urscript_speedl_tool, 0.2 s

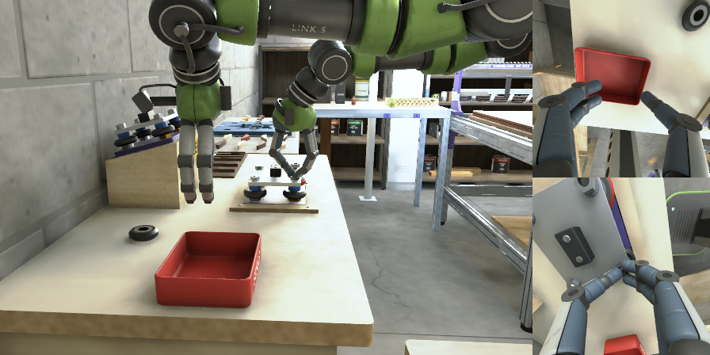R 58 217 936, 1 100 0, 95 -1 -32, 0, tips 0 -7 142, 12 8 145, -12 9 146. L -87 159 608, 0 100 0, 1 0 100, 54, tips 0 36 145, 12 -35 146, -12 -35 146. Base. Camera 291, 0 24 97, 100 0 0

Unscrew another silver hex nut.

speedl(in_tool([-0.003, -0.005, -0.001, 0.00, 0.01, -0.32]), a=5) # right
rq_move(255) # right
set_thumb([0.000, 0.000, 0.000]) # right
set_index([0.000, 0.000, 0.000]) # right
set_middle([0.000, 0.000, 0.000]) # right
speedl(in_tool([0.000, 0.000, 0.000, 0.00, 0.00, 0.00]), a=5) # left
rq_move(146) # left
set_thumb([0.000, 0.000, 0.000]) # left
set_index([0.000, 0.000, 0.000]) # left
set_middle([0.000, 0.000, 0.000]) # left
set_base([0.000, 0.000, 0.00])
